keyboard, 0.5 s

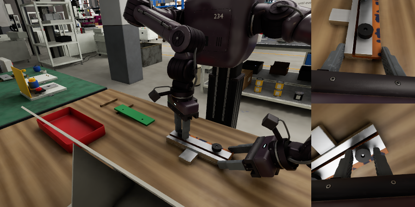R 67 349 504, 0 100 0, -38 0 92, 35. L 184 371 401, -64 52 56, 65 0 76, 64. Base. Camera 1240, -2 43 90, 100 5 0

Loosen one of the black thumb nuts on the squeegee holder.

R> a1 e58 L> x16
